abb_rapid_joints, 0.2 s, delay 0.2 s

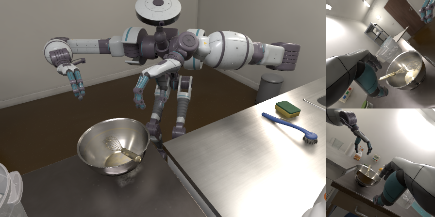R joints 121 84 -75 128 98 -23 -3, 668 -226 154, 44 44 -78, 55 56 63, 69, tips 21 13 153, 30 103 155, 6 103 154. L joints -37 121 94 123 59 -56 38, 754 136 210, 50 -2 -87, -72 55 -43, 70, tips 21 -12 153, 30 -103 155, 6 -103 155. Torso joints 288. Camera 1346 365 616, -79 -25 -56, -27 96 -4
T_ROB_R: MoveAbsJ [121.3,83.6,-75.3,127.6,98.5,-22.7,-2.7], vmax, fine, tool0;
T_ROB_R: g_MoveTo 69.5;
T_ROB_R: Set_thumb [21.2,12.9,153.1];
T_ROB_R: Set_index [29.6,102.9,154.8];
T_ROB_R: Set_middle [5.9,102.7,154.1];
T_ROB_L: MoveAbsJ [-37.1,121.3,93.7,122.9,58.9,-55.7,38.1], vmax, fine, tool0;
T_ROB_L: g_MoveTo 70.4;
T_ROB_L: Set_thumb [21.1,-12.4,153.3];
T_ROB_L: Set_index [30.1,-103.1,154.6];
T_ROB_L: Set_middle [6.1,-103.4,154.5];
Set_torso [287.8];

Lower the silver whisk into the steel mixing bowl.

Stop;
